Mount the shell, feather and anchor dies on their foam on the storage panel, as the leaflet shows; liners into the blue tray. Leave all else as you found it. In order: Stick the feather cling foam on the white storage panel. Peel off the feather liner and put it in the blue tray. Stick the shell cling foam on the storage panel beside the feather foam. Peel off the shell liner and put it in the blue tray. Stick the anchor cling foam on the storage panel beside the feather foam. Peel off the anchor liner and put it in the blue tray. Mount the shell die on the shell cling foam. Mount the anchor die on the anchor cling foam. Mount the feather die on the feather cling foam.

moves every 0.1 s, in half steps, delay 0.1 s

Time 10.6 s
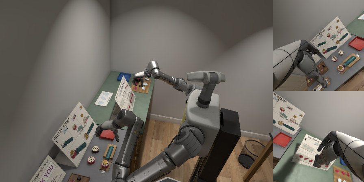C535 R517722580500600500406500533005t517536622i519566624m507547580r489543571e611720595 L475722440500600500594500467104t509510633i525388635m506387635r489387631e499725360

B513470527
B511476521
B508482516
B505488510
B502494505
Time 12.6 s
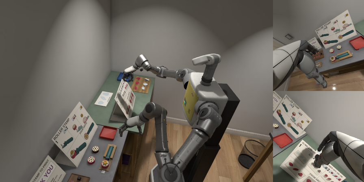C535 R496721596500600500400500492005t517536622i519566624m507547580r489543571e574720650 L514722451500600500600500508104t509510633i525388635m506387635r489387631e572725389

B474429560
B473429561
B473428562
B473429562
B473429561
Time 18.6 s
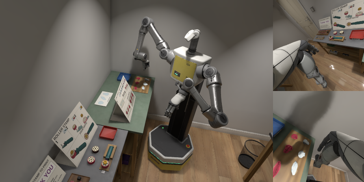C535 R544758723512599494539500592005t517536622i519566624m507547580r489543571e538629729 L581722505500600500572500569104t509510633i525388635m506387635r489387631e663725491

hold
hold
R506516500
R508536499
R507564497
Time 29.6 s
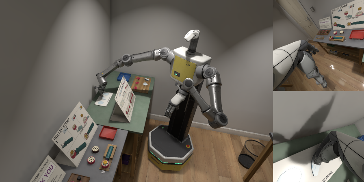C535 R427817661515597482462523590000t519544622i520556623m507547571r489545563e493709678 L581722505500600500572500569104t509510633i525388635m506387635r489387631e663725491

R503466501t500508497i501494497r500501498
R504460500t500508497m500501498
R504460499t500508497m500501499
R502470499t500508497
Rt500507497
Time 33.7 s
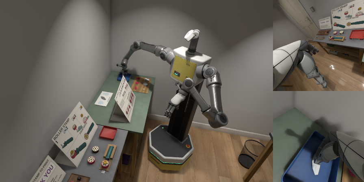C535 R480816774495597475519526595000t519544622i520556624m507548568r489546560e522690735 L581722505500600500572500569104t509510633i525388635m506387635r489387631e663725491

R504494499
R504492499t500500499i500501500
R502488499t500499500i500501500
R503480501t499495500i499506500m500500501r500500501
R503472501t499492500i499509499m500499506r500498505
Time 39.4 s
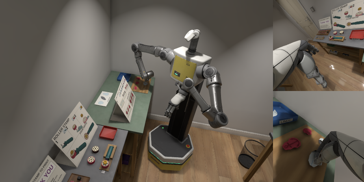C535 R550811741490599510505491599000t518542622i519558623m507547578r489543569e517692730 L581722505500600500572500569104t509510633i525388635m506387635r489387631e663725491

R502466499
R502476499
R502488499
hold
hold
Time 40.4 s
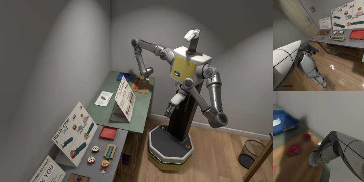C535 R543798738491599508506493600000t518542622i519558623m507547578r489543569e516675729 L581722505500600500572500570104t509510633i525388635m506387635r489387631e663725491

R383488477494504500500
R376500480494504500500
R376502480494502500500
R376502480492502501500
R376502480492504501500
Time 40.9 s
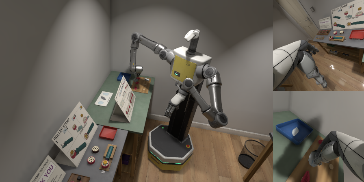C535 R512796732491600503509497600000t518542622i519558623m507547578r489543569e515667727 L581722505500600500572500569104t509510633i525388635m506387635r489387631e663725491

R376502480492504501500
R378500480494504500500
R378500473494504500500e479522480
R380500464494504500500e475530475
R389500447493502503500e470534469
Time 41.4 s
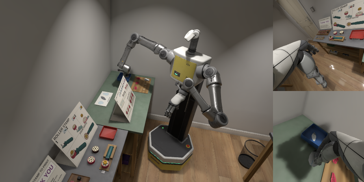C535 R483797727492600498513503599000t518543622i519558623m507547578r489543569e512670724 L581722505500600500572500569104t509510633i525388635m506387635r489387631e663725491

R400498432493504503500e469540465
R414496414493504503500e471542464
R428496400494504500500e468542457
R441494390494504502500e467538451
R452494384493504503500e469538448
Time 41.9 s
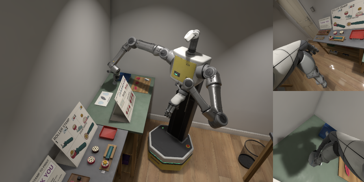C535 R457797708492599492517509598000t518543622i519558623m507547578r489543569e504679715 L581722505500600500572500570104t509510633i525388635m506387635r489387631e663725491

R460494383494504502500
R463494379494504502500
R463494379494504502500
R461494380492502501500
R461494380492504501500
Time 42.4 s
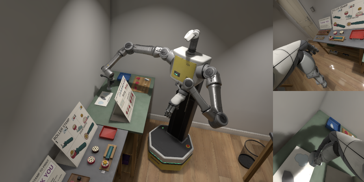C535 R444796674490599487521515597000t518543622i519558623m507547578r489543569e495691697 L581722505500600500572500570104t509510633i525388635m506387635r489387631e663725491

R462498382494504502500
R465512389494504502500
R470530402494502502500
R477552425494502502500
R483564446496502501500
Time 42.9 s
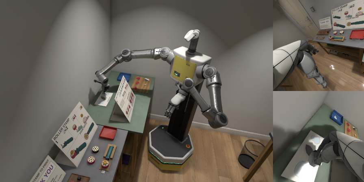C535 R434800645490598481524520595000t518543622i519558623m507547578r489543569e491703674 L581722505500600500572500570104t509510633i525388635m506387635r489387631e663725491

R492560469497502503500
R498546484
R500524496499500503500
hold
hold
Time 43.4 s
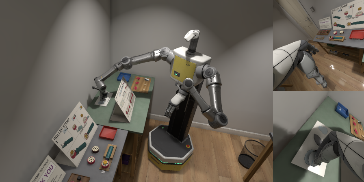C535 R432812639489597480525522594000t518543622i519558623m507547578r489543569e492712664 L581722505500600500572500569104t509510633i525388635m506387635r489387631e663725491

hold
hold
R494504502500502500500
R487510505499502498500
R487512505
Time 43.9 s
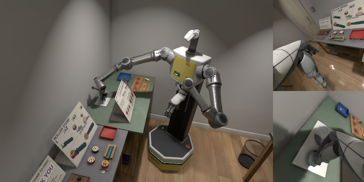C535 R431813639489597480525522594000t518543622i519558623m507547578r489543569e493712663 L581722505500600500572500570104t509510633i525388635m506387635r489387631e663725491

R493512505
R501510502
R503508503
R503506503
R505506502
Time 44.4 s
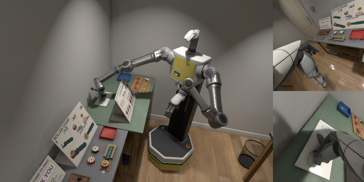C535 R429817640490597479525522594000t518543622i519558623m507547578r489543569e494717657 L581722505500600500572500569104t509510633i525388635m506387635r489387631e663725491

R504504500
R504502500
R504502500
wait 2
Rt500504499i500498500m500500499r500501499
Rt501507497i501495498m500500497r500501497
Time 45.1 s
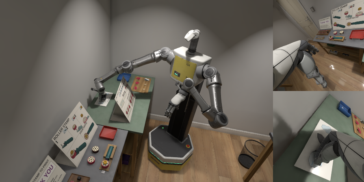C535 R429818640490597480526522594000t518542622i520557623m507547578r489543569e495718656 L581722505500600500572500569104t509510633i525388635m506387635r489387631e663725491

Rt501508497i501494497m500500497
Rt501508497m500500497r500500497
R504496500t501508498i501495498m500500497r500501497
R503494501t501507497m500500497r500501497
R503488503t501507498m500500497r500501497
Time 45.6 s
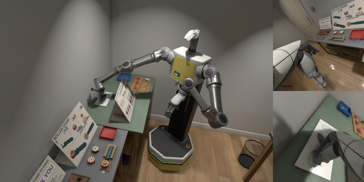C535 R429818640490597480525522594000t518543622i520556623m507547573r489545564e495717656 L581722505500600500572500569104t509510633i525388635m506387635r489387631e663725491

R504480505t501507497m500500497r500501497
R504472505
R505466502t501507497i501494497m500501498
R504458500
R504458499
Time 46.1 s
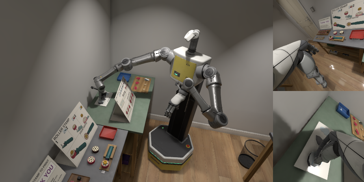C535 R429812641489597480525522594000t519544622i520556623m507548569r489546561e493713661 L581722505500600500572500569104t509510633i525388635m506387635r489387631e663725491

R504472499t501506498m500501499r500501499
hold
hold
hold
R508482514
R516466530
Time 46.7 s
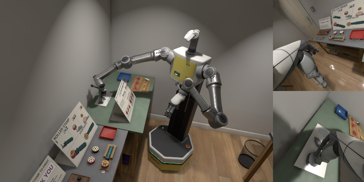C535 R429808640490597480525522594000t519544622i520556623m507549568r489547560e492709665 L581722505500600500572500570104t509510633i525388635m506387635r489387631e663725491

R528460560498500501500
R542464584497498499500
R551476607
R557490617499498496500
R559498621
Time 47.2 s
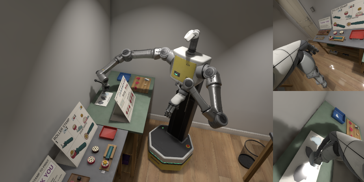C535 R438800660490597479524523594000t519544622i520556623m507549568r489547560e494696692 L581722505500600500572500569104t509510633i525388635m506387635r489387631e663725491

R559498621499498498500
R559498621499498498500
R559498621499498498500
R559496621499498498500
R558496619497498499500
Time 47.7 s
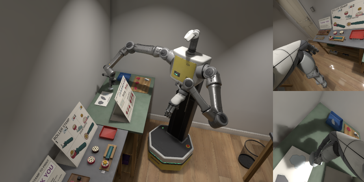C535 R453801691491597478523524594000t519544622i520556623m507549568r489547560e503684714 L581722505500600500572500569104t509510633i525388635m506387635r489387631e663725491

R558498619497498499500
R558498619499498498500
R559498621499498498500
R557498622499498498500
R558498619499498498500
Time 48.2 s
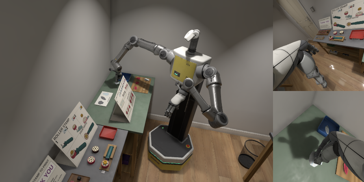C535 R468801722492597476522525594000t519544622i520556623m507549568r489547560e512674726 L581722505500600500572500569104t509510633i525388635m506387635r489387631e663725491

R558496619499498498500
R558496619497498499500
R558498619
R557508615500498500500
R552520609500498500500
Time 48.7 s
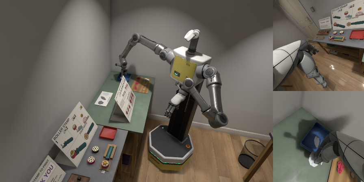C535 R481801749494597474520526594000t519544622i520556623m507549568r489547560e518669731 L581722505500600500572500569104t509510633i525388635m506387635r489387631e663725491

R544540590500498500500
R534556568500498500500
R523556542
R513546523e507550506 Le498502501
R507524508e499526498
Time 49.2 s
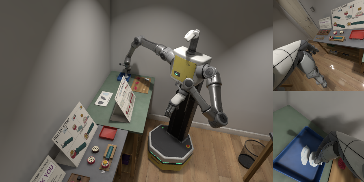C535 R490812771495596474519526595000t519544622i520556623m507549568r489547560e523680736 L581722505500600500572500569104t509510633i525388635m506387635r489387631e663725491

R504508500
hold
hold
R502496499t501505499i501495498
R499492498500498500500t500502499i500498499
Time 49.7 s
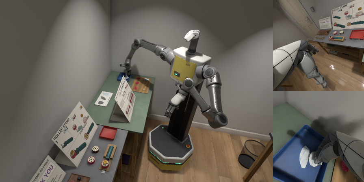C535 R491815772495597474519526595000t519544622i520556623m507549568r489547560e523683736 L581722505500600500572500570104t509510633i525388635m506387635r489387631e663725491

R499490498t500499500i500501500
R502492499
R502490499t500499500i500501500
R502484499
R503476501t500497499i500503499
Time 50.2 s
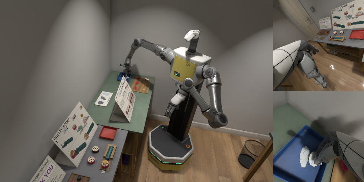C535 R491813771495597474518526595000t518542622i520558623m507549568r489547560e522682736 L581722505500600500572500569104t509510633i525388635m506387635r489387631e663725491

R504468500500502500500t499494500i499507500m500499503r500499503
R514462497499512498500t499493500i499508501m500499506r500497506
R525456488501526497500i499506501m499500506r500497507
R542448466500548494500m499500507r500498507
R556442441498566490500m500499506
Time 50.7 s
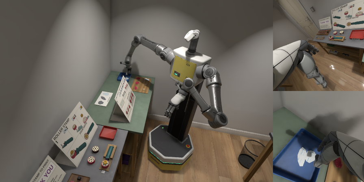C535 R494804770493597476531525592006t517535622i519567623m507548574r489544567e521670734 L581722505500600500572500570104t509510633i525388635m506387635r489387631e663725491

R563450419495578487500t500499500m500499504r500500503
R565460403492584486500m500500502r500500502
R564468395490586485500m500500501
R563470393490586485500
R565470392488586485500
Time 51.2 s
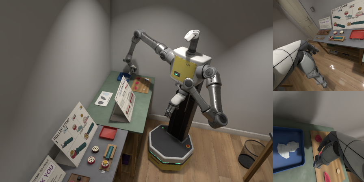C535 R507794750487597478581523554007t517534622i519567623m507547580r489543571e521659731 L581722505500600500572500570104t509510633i525388635m506387635r489387631e663725491

R565468392489586487500
R565468392490586487500
R564468395490586487500
R561472409489586487500
R559478427487586490500
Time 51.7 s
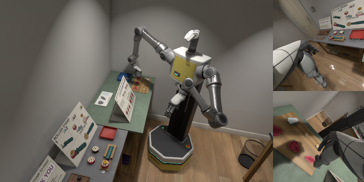C535 R524786720483597484595513473007t517534622i519567623m507547580r489543571e522648728 L581722505500600500572500570104t509510633i525388635m506387635r489387631e662725491

R555488454486586493500
R554496479488586496500
R549508511487586499500
R547516537488586503500
R543526569489586504500
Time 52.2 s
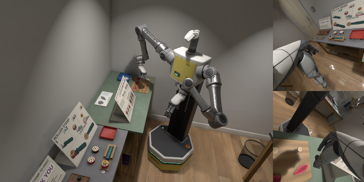C535 R537785714477597488550502413007t517534622i519567623m507547580r489543571e524651730 L581722505500600500572500569104t509510633i525388635m506387635r489387631e662725491

R539532592490586508500
R536538608491586510500
R536540613493586509500
R534542613493586509500
R533542612492584512500
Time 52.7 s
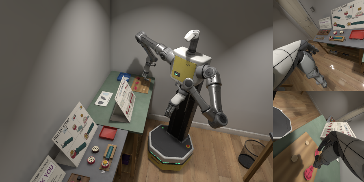C535 R546794740468595502476494403007t517534622i519567623m507547580r489543571e527677740 L581722505500600500572500569104t509510633i525388635m506387635r489387631e662725491

R532546601494580511500
R528548588496572510500e542594520
R521544563499554509500e535574512
R514536540500536506500
R507522519501520504500
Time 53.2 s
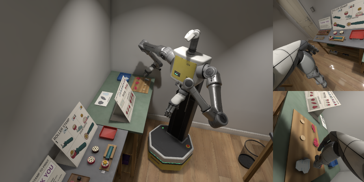C535 R552805762466593517426485434007t517534622i519567623m507547580r489543571e537698745 L581722505500600500572500569104t509510633i525388635m506387635r489387631e663725491

hold
hold
hold
hold
hold
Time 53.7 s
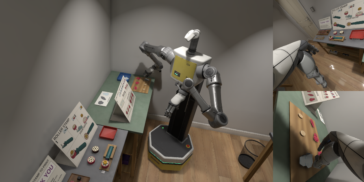C535 R552807764466592520423485438007t517534622i519567623m507547580r489543571e538699745 L581722505500600500572500569104t509510633i525388635m506387635r489387631e663725491

R504512499501500502500
R504524499501498504500
R504528499
R504524499
R502522499
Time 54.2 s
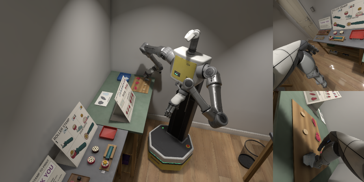C535 R552812764465591520424484438007t517534622i519567623m507547580r489543571e540703746 L581722505500600500572500569104t509510633i525388635m506387635r489387631e663725491

R502520499
R502512499
hold
hold
hold
Rt501503500i500497500
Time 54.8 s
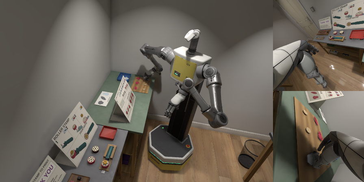C535 R552815764465591520424484438007t517534622i519567623m507547580r489543571e541706745 L581722505500600500572500569104t509510633i525388635m506387635r489387631e663725491

Rt501504500i500496500
Rt501504500i500495500
Rt500504500i500495500
Rt501504500i501495500
Rt501504500i501495500
Rt500499500i500498500
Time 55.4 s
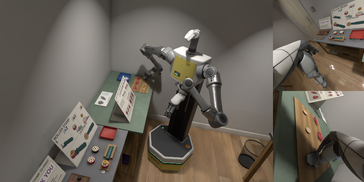C535 R552815764465591520424484438000t518540622i519560624m507547580r489543571e541706745 L581722505500600500572500569104t509510633i525388635m506387635r489387631e663725491

Rt500501500i500499499r500500499
Rm500500499
Rt500502499i500499499r500500498
Rm500500498
Rt500502500
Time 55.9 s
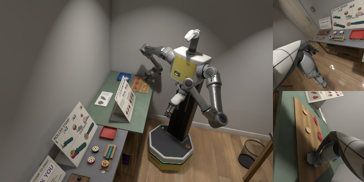C535 R552815764465591520424484437000t518540622i519560624m507547579r489543570e541706745 L581722505500600500572500569104t509510633i525388635m506387635r489387631e663725491

hold
hold
hold
hold
R503498501
R504494500
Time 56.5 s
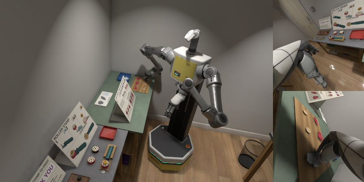C535 R552815764465591520424484437000t518541623i519560624m507547578r489543569e541705745 L581722505500600500572500569104t509510633i525388635m506387635r489387631e663725491

R505488502
R508480503t500501499
R508474503i500499500
R508468503i500499500
R506466504
